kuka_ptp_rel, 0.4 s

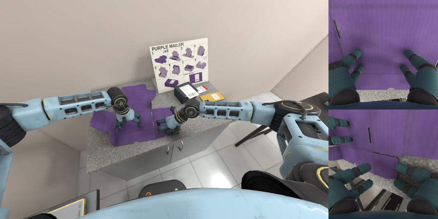R joints 66 51 -93 112 -91 44 -38, 393 -49 15, 0 60 -80, 1 -80 -61, 41, tips 19 -29 113, 19 29 113, -19 29 113, -19 -28 113. L joints 87 35 -107 96 -95 71 -26, 467 124 16, 0 -1 -100, 2 -100 1, 86, tips 19 50 131, 19 -52 131, -19 -52 131, -19 47 131. Torso joints 739. Base. Camera 122 -17 562, 61 -10 -79, -16 -99 0

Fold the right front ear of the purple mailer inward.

R: PTP_REL {A1 3.06, A2 -0.28, A3 1.77, A4 2.48, A5 0.75, A6 3.23, A7 3.37}
R: GRIP(41.6)
L: PTP_REL {A1 -0.01, A2 0.06, A3 -0.01, A4 0.01, A5 0.00, A6 -0.04, A7 -0.05}
L: GRIP(88.1)
